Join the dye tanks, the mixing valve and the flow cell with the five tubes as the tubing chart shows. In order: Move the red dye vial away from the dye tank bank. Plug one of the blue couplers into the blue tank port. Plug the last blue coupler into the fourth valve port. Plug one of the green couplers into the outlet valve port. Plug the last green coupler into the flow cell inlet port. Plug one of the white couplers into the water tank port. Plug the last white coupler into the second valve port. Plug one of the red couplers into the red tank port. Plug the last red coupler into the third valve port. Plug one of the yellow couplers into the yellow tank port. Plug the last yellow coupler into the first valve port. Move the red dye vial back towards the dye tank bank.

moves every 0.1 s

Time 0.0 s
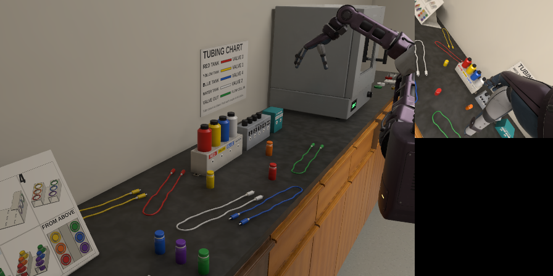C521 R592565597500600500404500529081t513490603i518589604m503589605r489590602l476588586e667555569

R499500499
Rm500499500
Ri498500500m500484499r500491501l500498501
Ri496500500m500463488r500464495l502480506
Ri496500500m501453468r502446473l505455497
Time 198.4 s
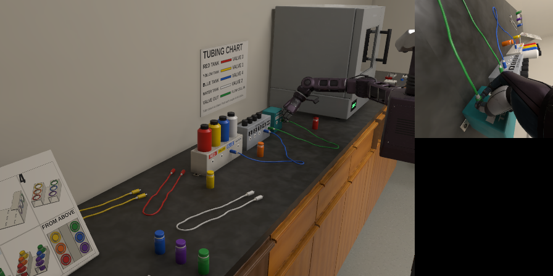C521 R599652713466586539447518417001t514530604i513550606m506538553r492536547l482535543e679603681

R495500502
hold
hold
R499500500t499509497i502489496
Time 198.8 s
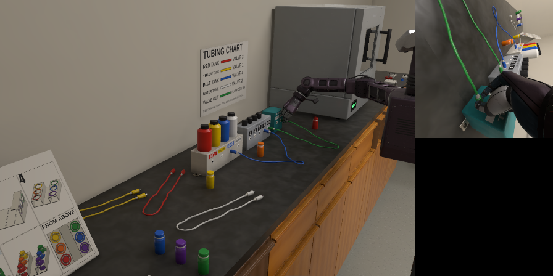C521 R599652713467586539447518417001t515530604i513550606m506538553r492536547l482535543e678603681

R501500499t499502499i500497499
Rt500499500i500502500
Rt500497500i499503500
Rt500493500i499507499m500500501r500500501l500500501
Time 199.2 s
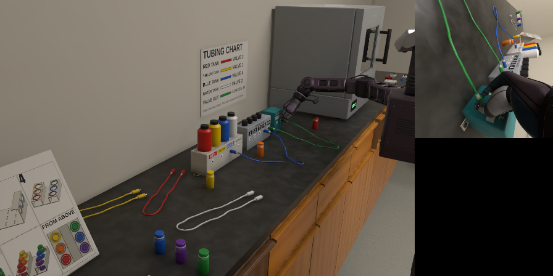C521 R599652713466585540447518417005t515528604i513553606m506538553r492536547l482535543e679603681

R500498498t499487500i500511499m500498503r500498503l501498502
R502492496t499491500i500508499m500499503r500499503l500499502
R505485495t498495500i500503500m500499506r500498505l500499504
R506481495m500500505r500499503l500499503
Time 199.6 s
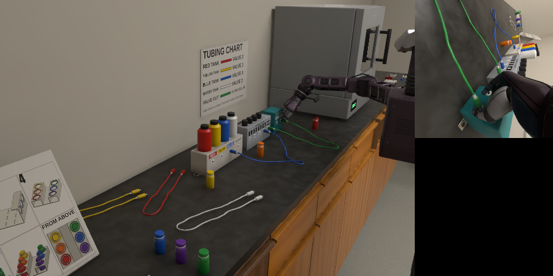C521 R600649712466585540447518417018t513518604i512562605m506536558r492534551l482534546e681602682

R506482495m500500505r500500502l500500502
R503489496r500500502l500500501
R501495498l501500501
Rm500500501
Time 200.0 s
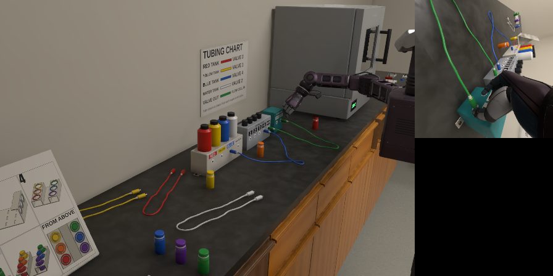C521 R601645711466585540447518417018t513518604i512561605m506536561r492534554l482533548e683600682

Rr500500502l500500501
Rl500500501
Rt500499500i500501500m500500501l500500501
Rt500493501i501508501m499501510
Rt500483502i503518501m498512529
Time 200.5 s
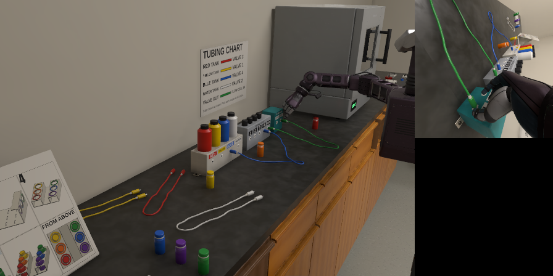C521 R601645711466585540447518417024t512514605i513566606m505536568r492534555l482533549e682600682

Rt500476500i506523500m498533540l500500501
Rt500478498i505518498m500549532
Ri505511498m501539515
Rm502524502
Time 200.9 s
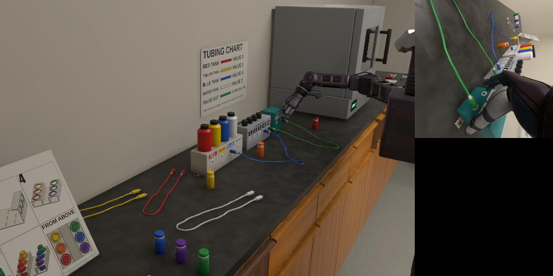C521 R601645711466585540447518417081t512491604i519588605m504582606r492534555l482533550e682600682

Rm501510499
hold
Rt500511501i500488501m500488500
R500501499501500502500m500488500
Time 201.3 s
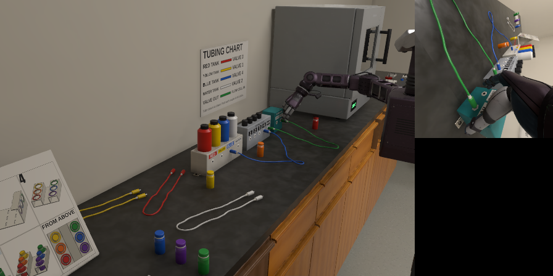C521 R601645711466585540447518417081t512491604i520586605m505586605r492534555l482533550e682600682

R500503499502500503500t500515501i500488500m500488500
R500504498503500504500t500512500i500490500m500488500
R500503498503500504500t500512500i500489500m500488500
R500503499502500504500t500513500i500489500m500488500
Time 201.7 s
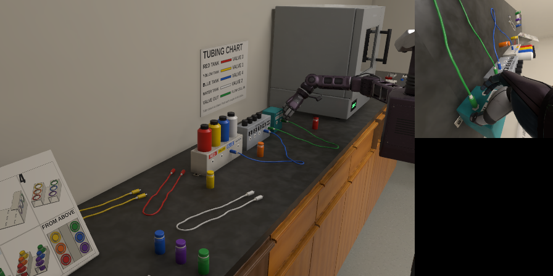C521 R600646712462582543446518418045t512510605i520568606m505567605r492534555l482533550e685602682

R500503499502500504500t500512500i500489500m500489500
R500503499503500504500t500509500i500495500m500495500
R500503498503500504500t500503500i500494500m500495500
R500503499502501504500t500499500i500498500m500499500
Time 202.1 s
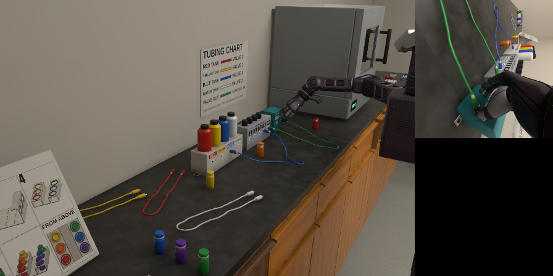C521 R600648712458579545445518418028t512520605i520560606m505560605r492534555l482533550e688603682

R499504499502501504500t501508498i500493499m500494499r500500499l501500499e504500501
R499506499502500503500t500501500i500498500m500499500r500499500l501500500
R498507499502500503500t501510498i499495499m500495499r500500499l500500499
R498510500t500498500i500502500m500502500r500500501l500500501
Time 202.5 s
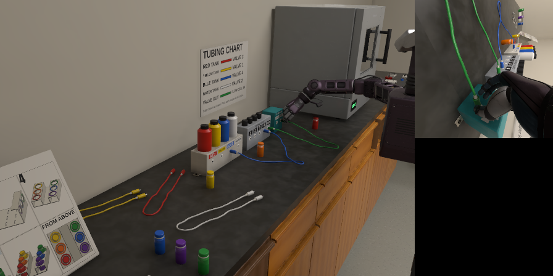C521 R599650712455576547444517419018t513525604i519555605m505555605r492534555l482533550e689604682

R498508501t500498500
hold
hold
R500499498
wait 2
Rt500504500i500495500m500496500
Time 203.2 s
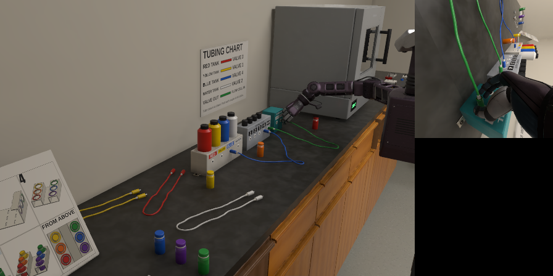C521 R599652713455576547444517419024t513521604i520558605m505558605r492534556l482533551e688605682

hold
Rm500496500
Rt500503500i500495500m500495500
Ri500495500
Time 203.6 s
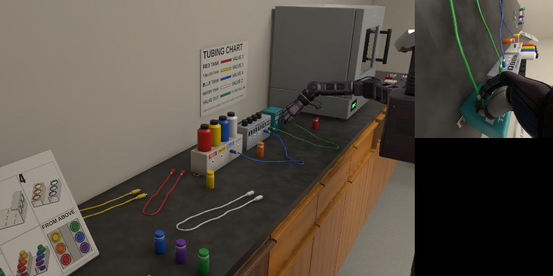C521 R599652713455576547444517419015t513525604i520552605m505553605r492534556l482533551e688605682

Rt500502500i500495500m500495500
Rt500503501i500499500m500495500
Rm500495500
Rt499500500i500498500m500499500
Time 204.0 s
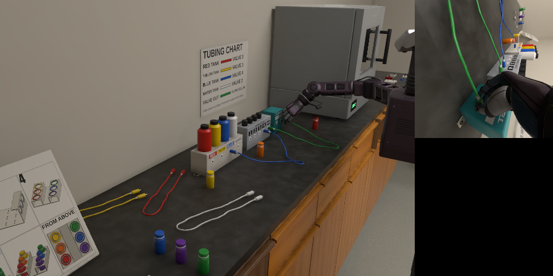C521 R599652712455576547444517419010t513527605i520550606m505548606r492534556l482533551e688605682

Rt501511496i499492497m500496497r500500498l500500499
Rt502521491i497487495m499491494l500500498
Rt504528486i497485493m499487492r500500497
R500499500t504527487m499488493l501500498
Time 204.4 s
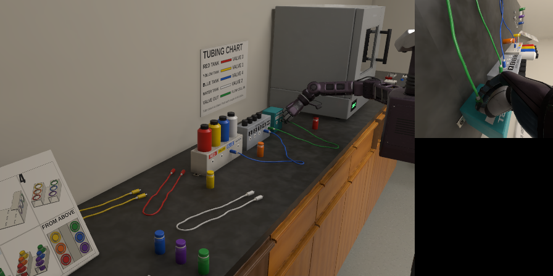C521 R599652712455576547444517419007t512529604i520548605m504548605r492534554l482533549e688605682

Ri497484493m500487493r500500498l501500498
Rm500486493r500500498
Rr500500498l500500498
hold
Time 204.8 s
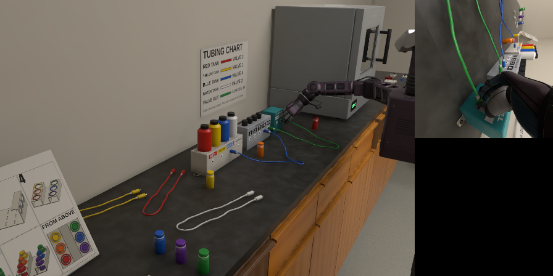C521 R599652713455575547444517419006t512530603i522548605m505548605r492534551l482533546e688605682

Rt504525488r500500498l500500498
R499500500
R496501502
R494502504t505525488r500501498l500501498
R493502505
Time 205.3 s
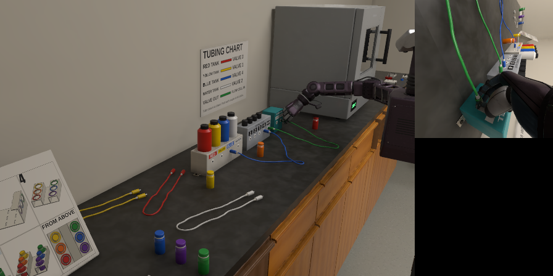C521 R599652713455576547444517419006t513530604i522548605m505548605r492534549l482533545e687605682

R492502506
R491503506501500500500
R491503507i495483493m499485492r499501499l500501499
R494503506
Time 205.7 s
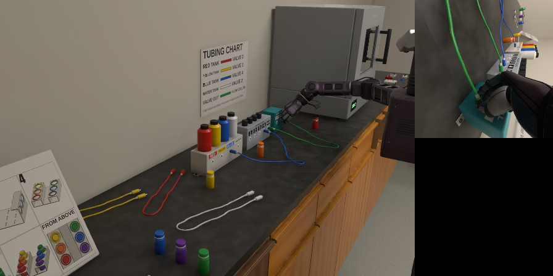C521 R597652714455576547444517419006t515530603i523549606m505549605r492535548l482534543e685606682

Rt502524489i494482492
R495505505
R495505504
R495504503
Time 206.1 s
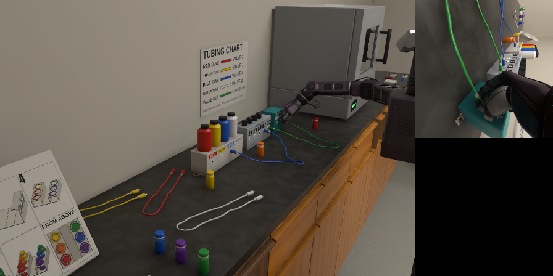C521 R597652714454575547444517419007t516530603i521549606m507549605r491535547l482535543e684606682

R495503503
R495502504
hold
R496503505t500523489r500501500
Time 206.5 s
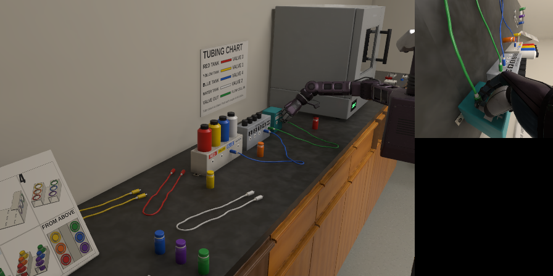C521 R597652714455576547444517419007t516530603i520550606m507549605r491535547l482535543e684606682

hold
hold
R497503503
R500502501t499523489
R502501499
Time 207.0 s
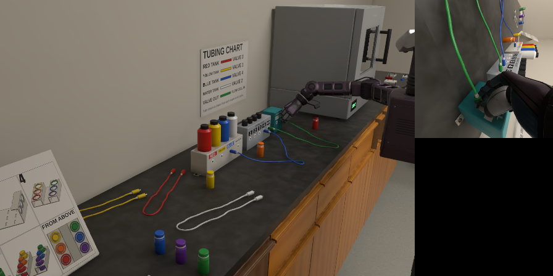C521 R597652714454575547444517419006t515530603i519550606m507549605r491536547l482535543e685606682

R503500498
R504500497
hold
R503499497
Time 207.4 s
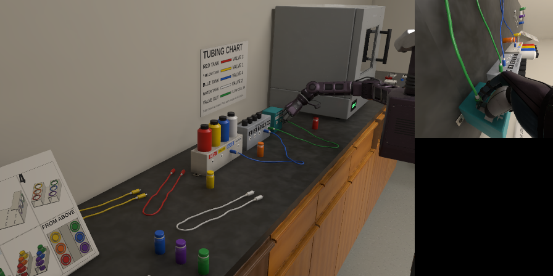C521 R598652714454575548444517419006t513530603i519549606m507548605r491536547l482535543e687605682

hold
hold
hold
R502500498t501512496i499491497m498492496
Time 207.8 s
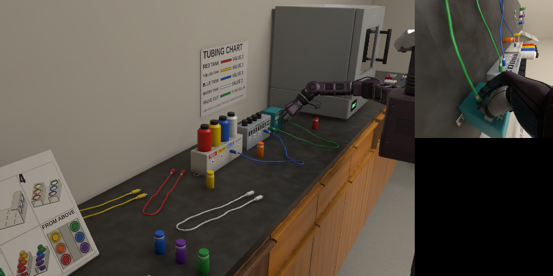C521 R598652713454575548444517419006t512530603i519549606m507548605r491536547l482535543e687605682

R501500499t501500500i500501500m500499500
Rt500498500i500502500m500502500
Rt501496500i500504500m501505500
Rt500490500i500511499m501512499r500500501l500500501
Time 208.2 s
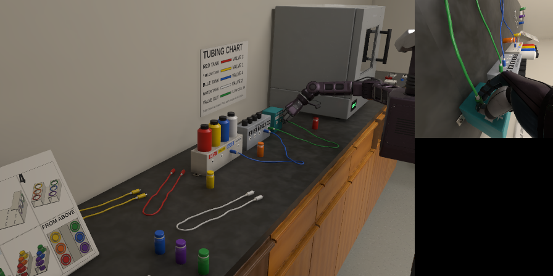C521 R598652713455575548444518419013t512527603i519552606m507552605r491536547l482535543e687605682

R501498498t501488500i500511499m500514499r500500503l501497502
R503490497t501493501i500508500m499508500r500499504l500499504
R505481495i501502500r500498506l501498504
R506476494m499499501l500500505
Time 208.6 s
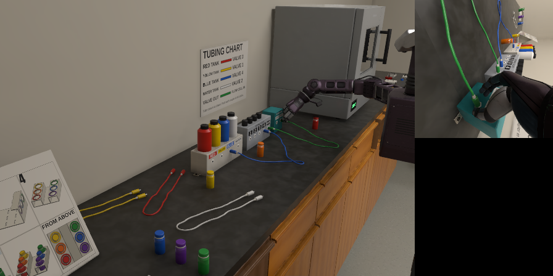C521 R599648713455575548444518419032t513518604i520561606m506562605r491535553l482533547e689604682

R506478494
R504486496r500500502
Rr500500501
R500498499
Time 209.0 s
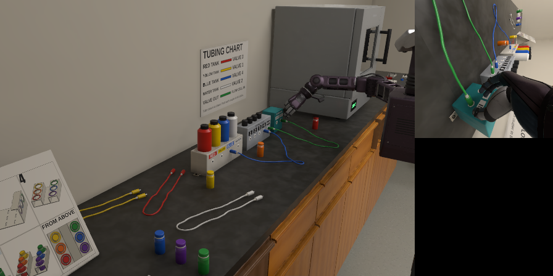C521 R601644712455575548444518419031t513518604i520561605m506561606r491534555l482533550e691602682

hold
hold
hold
R498505499t500501500i500499500m500499500
R496512500t500510498i499495499m499494498e495502500
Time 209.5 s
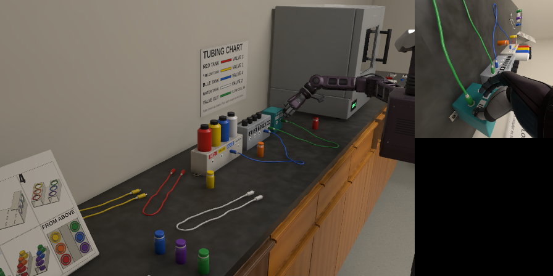C521 R600645712455575548444517419030t513518604i520560605m506561606r491534555l482533550e691602682

R495516501t500503500i500497500m500497500
R495515502t501513497i499493499m500493498r500500499
R496515502t500498500i500501500m500501500r500500501
R496513501t500497501i500501500m500501500
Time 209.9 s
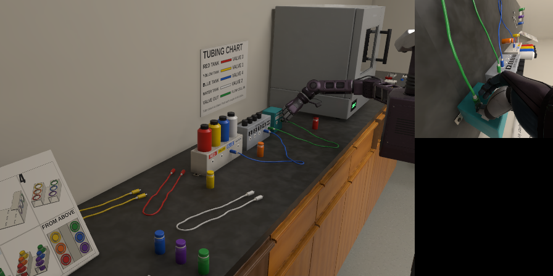C521 R598651713455575548444518419017t513526603i519556605m505556604r492534555l482533550e688604682

R498508500r500500501
R499503499500501500500
hold
R501499498
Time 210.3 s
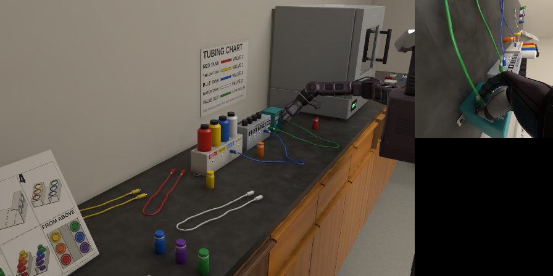C521 R598653713455575548443517419024t513521605i520557605m505558605r492534556l482533550e687605682

hold
hold
Rt500506500i500496500m500496500
hold
Rt500506500i500496500m500496500
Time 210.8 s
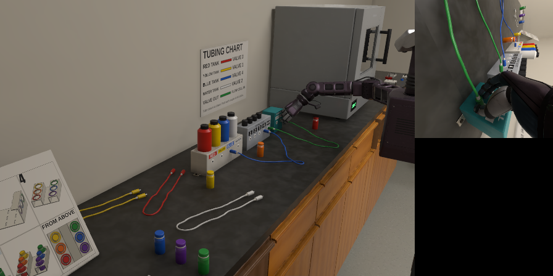C521 R598653713455575548443517419017t513525605i520555605m505555605r492534556l482533550e687605682

Rt500505500i500496500m500496500
Rt500505500i500496500m500496500
Rt500503500i500496500m500496500
Rt500500499i500501500m500495500
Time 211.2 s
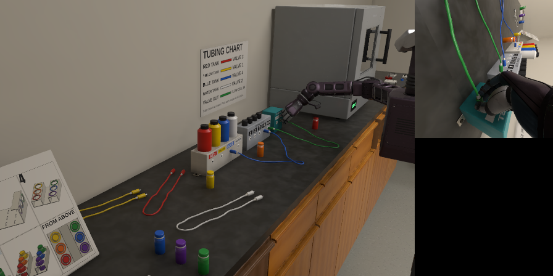C521 R598652713455575548443517419010t513528605i520551606m505550605r492534556l482533550e687605682

Rt500507498i500498499m500498499
Rt501518493i499492497m499494497r500500498l500500499
Rt502524490i498489496m499492495l501500498
Rt502522491r500500497
Rm500491496l501500498
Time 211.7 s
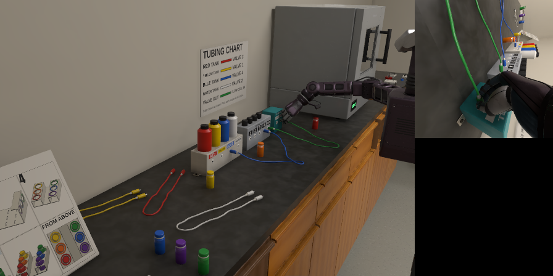C521 R598653713455575548443517419007t512531604i520551605m505550605r492534554l482533548e687605682

Rr500500498l500500498
R499499498i499489496r500500498
Rt503522491m499490495r500500498l500500498
R499499498i498488496r500500498
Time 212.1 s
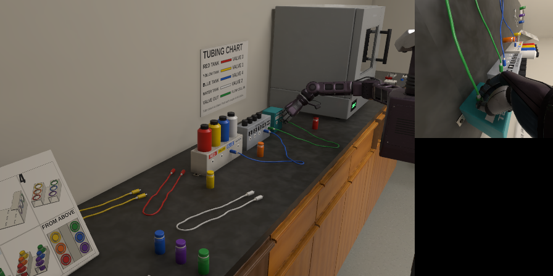C521 R598653713455575548443517419007t513531604i520551605m505550605r492534551l482533546e687605682

Rt503523490r500500498l500501498
Rr500500498
Rt503525488i498486494m500488494r500501498l500501498
Rt504527486i498485493m500487493r500501498
R497500500l500501499
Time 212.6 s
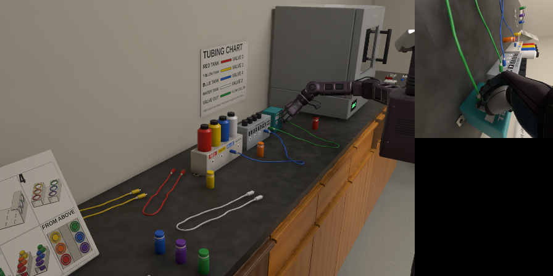C521 R598652713455575548443517419007t513531604i520551605m505550605r492534548l482534543e687605682

R495501502i498485494r500501499
R494502503
R493502504
R492503505t501526487r500501499
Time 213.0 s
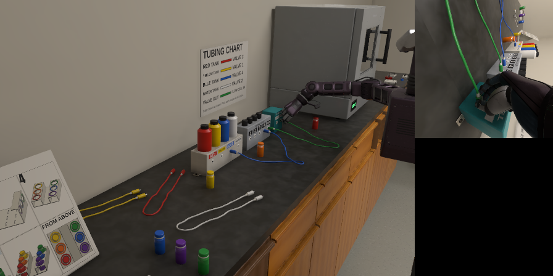C521 R597652714455576548444517419007t515532604i522551605m506550605r492535547l482535543e685606682

R491503505
R491503505
R491503504t501527486i495486494
R491504504
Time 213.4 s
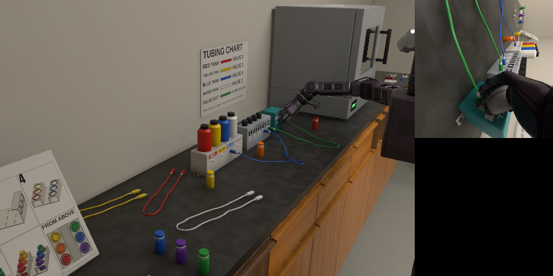C521 R597652714455576548444517419007t516532604i522551605m506550605r492536547l482535543e684606682

R492504504
R493504504
R493503505
R493503504
